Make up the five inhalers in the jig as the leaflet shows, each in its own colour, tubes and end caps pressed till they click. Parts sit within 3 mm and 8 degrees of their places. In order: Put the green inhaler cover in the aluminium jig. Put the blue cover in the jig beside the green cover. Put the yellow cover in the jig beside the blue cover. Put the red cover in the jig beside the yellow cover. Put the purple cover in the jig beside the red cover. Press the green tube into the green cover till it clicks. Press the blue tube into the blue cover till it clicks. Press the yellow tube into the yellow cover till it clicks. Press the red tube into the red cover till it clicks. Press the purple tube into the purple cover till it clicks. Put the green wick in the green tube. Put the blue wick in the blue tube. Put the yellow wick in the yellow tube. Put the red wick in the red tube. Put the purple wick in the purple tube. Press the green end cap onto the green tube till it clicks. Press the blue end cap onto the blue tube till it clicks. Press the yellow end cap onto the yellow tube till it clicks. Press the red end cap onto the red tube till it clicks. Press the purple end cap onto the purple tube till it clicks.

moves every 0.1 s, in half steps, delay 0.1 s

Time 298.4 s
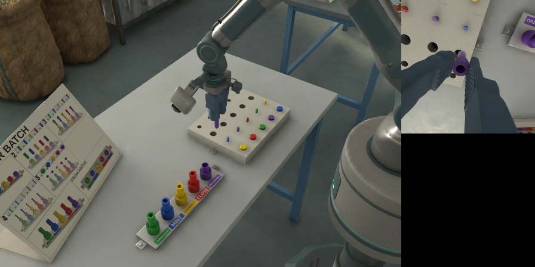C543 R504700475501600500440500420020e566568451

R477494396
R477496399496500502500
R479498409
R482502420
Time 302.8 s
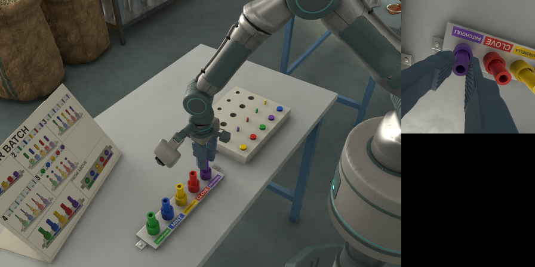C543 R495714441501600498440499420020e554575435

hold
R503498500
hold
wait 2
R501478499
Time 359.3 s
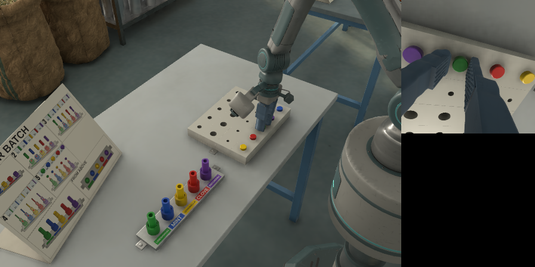C543 R543722488491599487441484421025e577570473

hold
hold
R501498499501500501485
hold
hold
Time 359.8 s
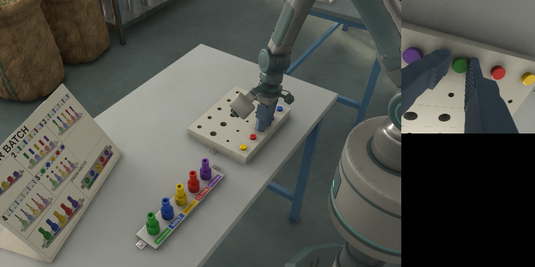C543 R543722488490599487441484420025e577570473

hold
hold
hold
hold
hold
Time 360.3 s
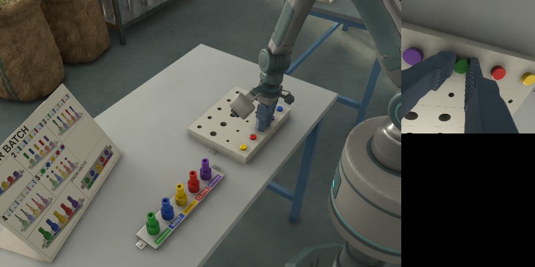C543 R543722488490599487442484420019e577570473

R500488497
R500476497
R500454494
R494438489
R475428468
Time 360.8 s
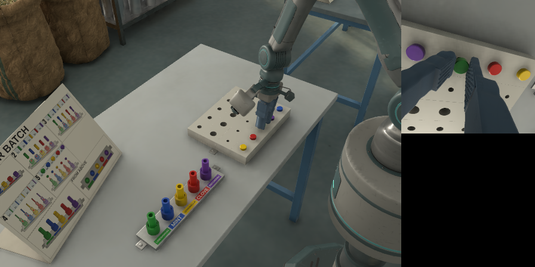C543 R543715488490599488442484420019e581564468

R456434445499500499500
R440454427
R431478419497500500500
R427492414
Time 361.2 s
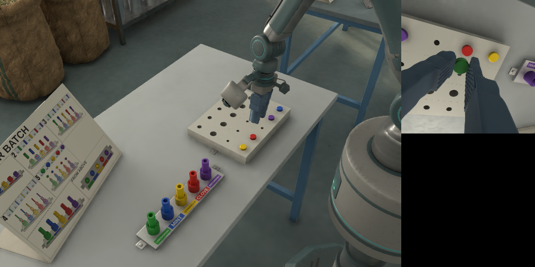C543 R533704476491599488441485420019e580560456

R427496414497500503500
R428498416
R430498414
R427498414497500503500
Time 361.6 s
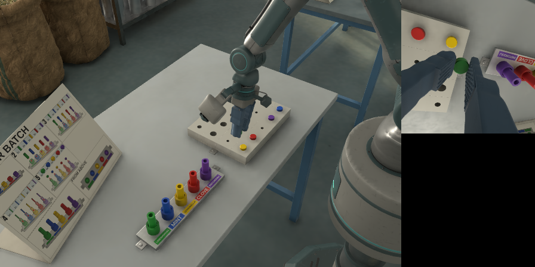C543 R517704458491599488441485421019e573561446

R427498414
R428498416
R428498416
R428500416
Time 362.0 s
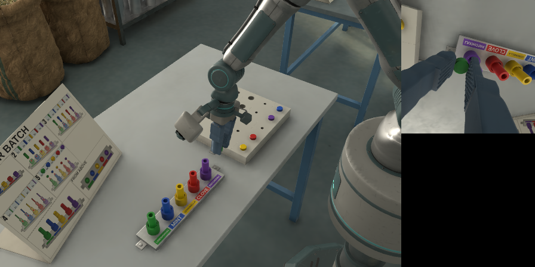C543 R502703440490599487441484421019e565565437

R428500416497500503500
R428498416
R428498416
R427498417
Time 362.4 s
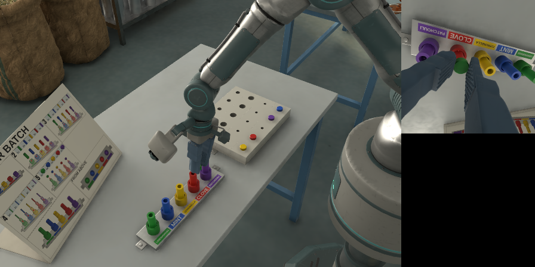C543 R486704422490599487441483421019e558571428

R428498419497500503500
R430498417
R431498419
R437500427
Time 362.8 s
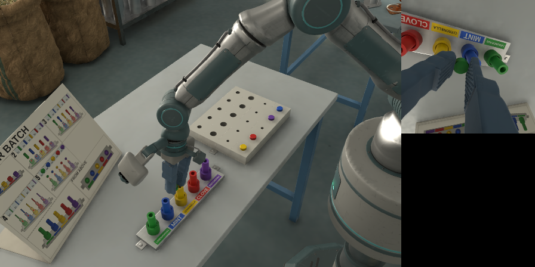C543 R471704405490599486441483421019e550580419

R446504438
R460508454
R477510472
R491506489
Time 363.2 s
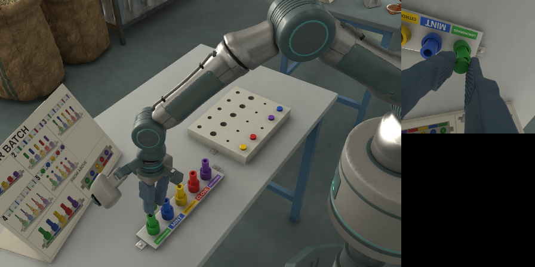C543 R461705393490599486441483421019e545587414

hold
R503496500499500501500
hold
R503498503
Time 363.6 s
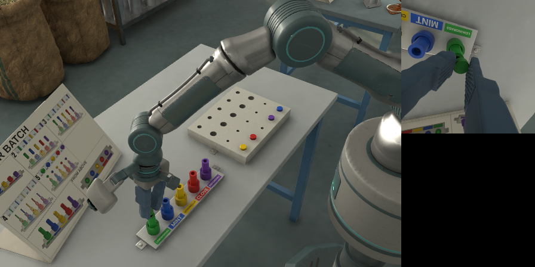C543 R459706391489598485441482421019e544588414

R504500504
R504502504499500501500
R503504503
R503504503
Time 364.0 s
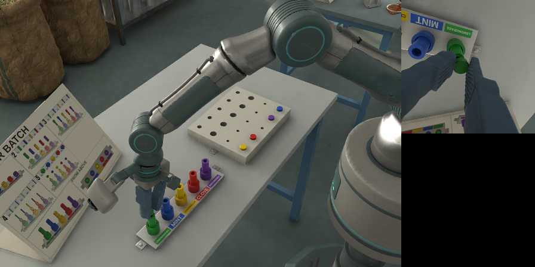C543 R460707392488598485441481421019e544588414

R504504501
R503504500
R503508500
R501510501
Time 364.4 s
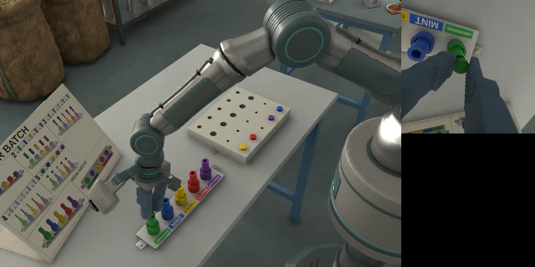C543 R460709392488598485441481421019e544589414

R501510501
R501506501
R503508500
R503512500
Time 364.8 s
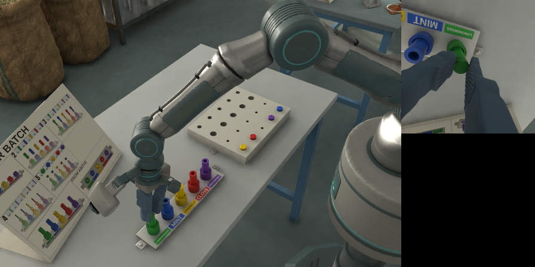C543 R459710392488598485441481421019e543590414

hold
hold
R504500501
R504492501
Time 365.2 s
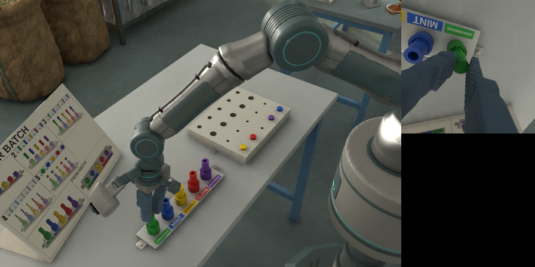C543 R459711392488598485441481421019e543591414

R503490500
hold
hold
hold
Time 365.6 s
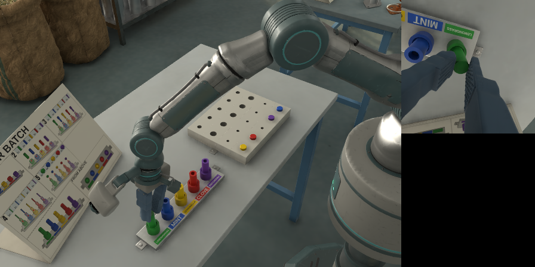C543 R459710392488598485441481421019e543590414

hold
hold
R503494503
R504494504
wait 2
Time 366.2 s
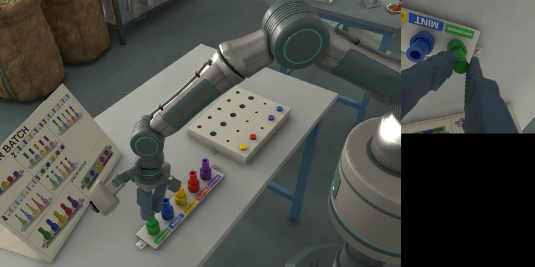C543 R460710392488598485441481421019e544589414

hold
R503500500
R504502501500500500510
R504502501500500500506
hold
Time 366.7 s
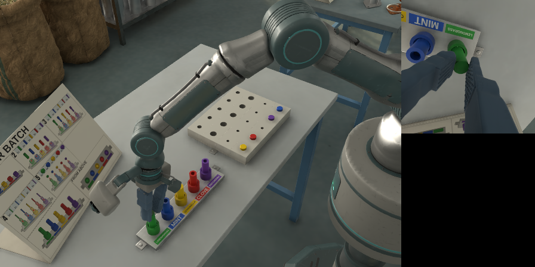C543 R460710392488598485441481421024e543590414

hold
hold
hold
R501476501
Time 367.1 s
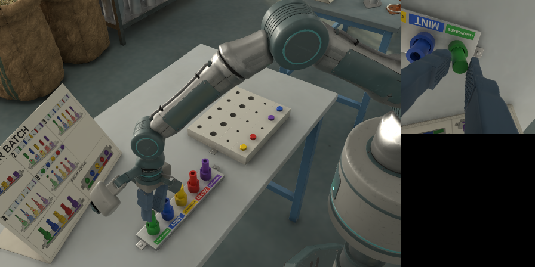C543 R460710392488598485441481421025e543590414

R506458505
R528452529
R551462557
R566474576
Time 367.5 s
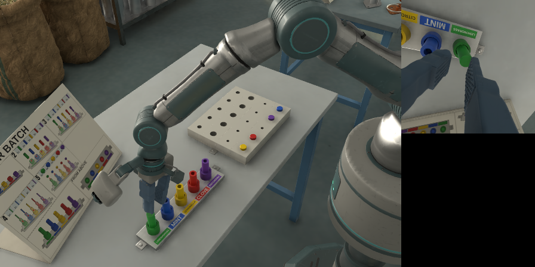C543 R465703398488598485442481421025e549582417

R572488584
R575498584
R575500584
R575500584
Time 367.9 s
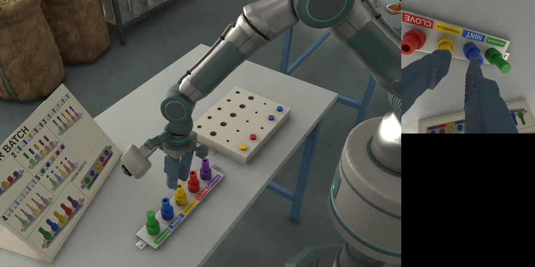C543 R480702416488598484442480421025e557572426

R575498587503500497500
R575498587
R575500584
R575500584
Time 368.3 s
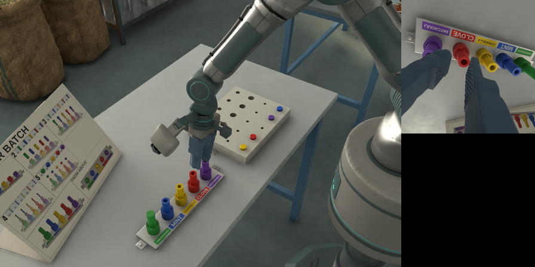C543 R495702434488598485442481421025e564566435

R575500587
R575500587
R576500586503500497500
R576500586
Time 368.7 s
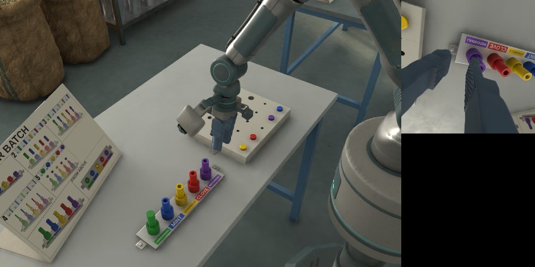C543 R508702450488598485442481421025e570563442

R573500586
R573500586
R573500586
R575500584503500497500
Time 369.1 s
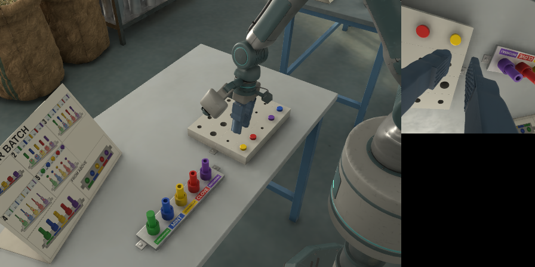C543 R525702470489598485441482421025e579560454

R573502586
R573502586
R575500587
R575500584
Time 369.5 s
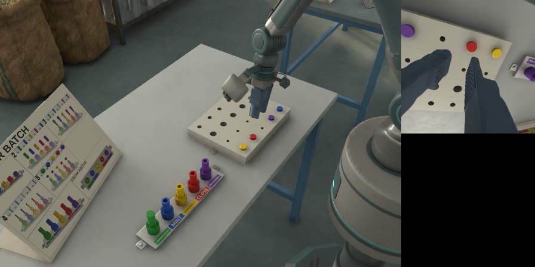C543 R541703488489598486441482421025e587559463

R575502584504500498500
R572510584
R567520580503500497500
R556540563
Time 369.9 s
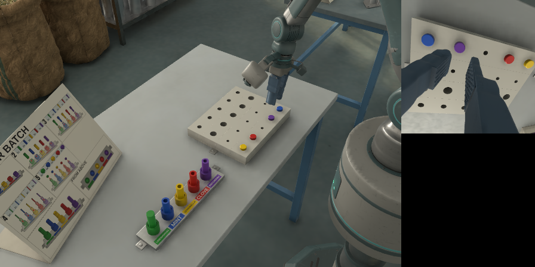C543 R554705504489598487441483421025e592560471

R540554546
R521552525
R509538508
R503518500
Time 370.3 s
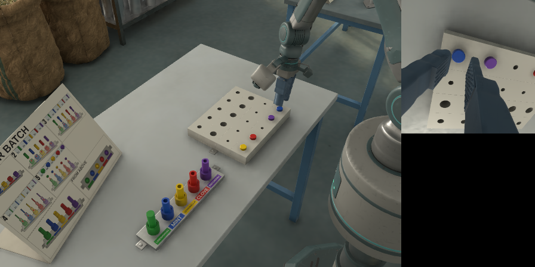C543 R561716512490599487441483421025e592568483

hold
R501498499
hold
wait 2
R498498496
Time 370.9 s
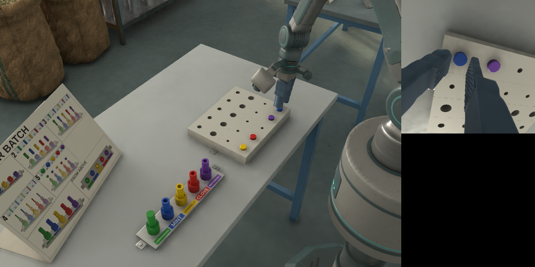C543 R561717512490599487441484421025e592569484

hold
R500498494
hold
R500498497
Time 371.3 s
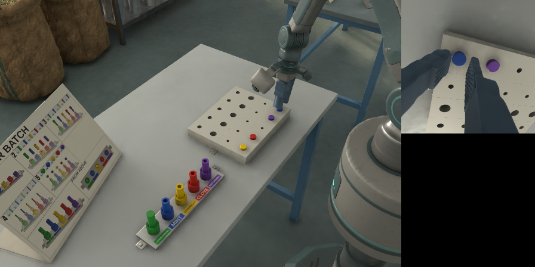C543 R561717512490599487441484421025e592569483

hold
R500504497
R501512496
R503518497
R503518497
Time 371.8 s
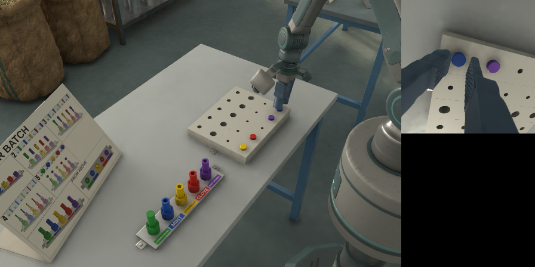C543 R561719512490599487441484421025e590570485

R501514499
R501508499
R503502500
hold
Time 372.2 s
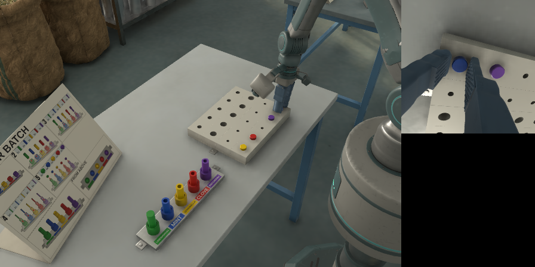C543 R561722512490599487441484421025e590572487

R501498499
R500498497500500500485
hold
hold
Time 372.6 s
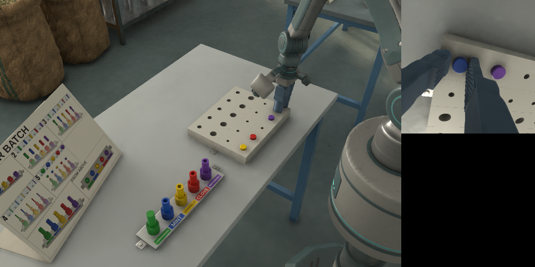C543 R561722512490599487441484421024e590572487

hold
hold
hold
hold
hold
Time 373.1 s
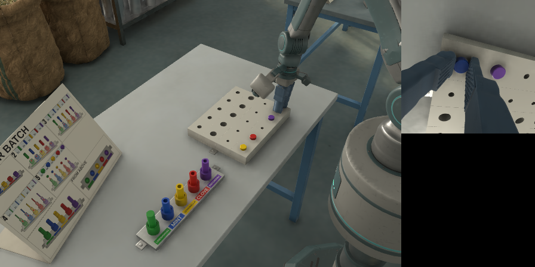C543 R561722512490599487441484421019e590572487

R503488497
R501476496
R500454494
R493436487
R474428467
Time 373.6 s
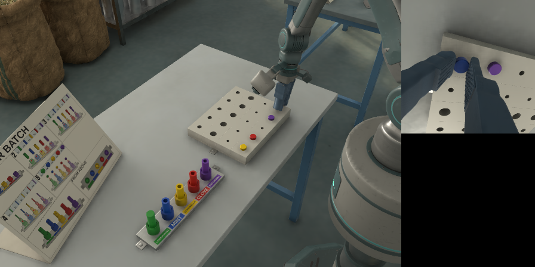C543 R561715512490599487441484421019e593566481

R455434443
R438454425
R430478417499500501500
R425492413
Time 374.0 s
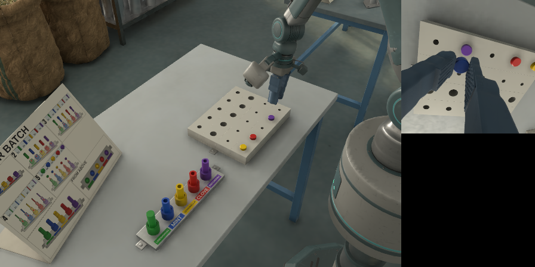C543 R550704500491599488441485421019e590560468

R427496412497500503500
R427498412
R427498412
R427498412497500503500
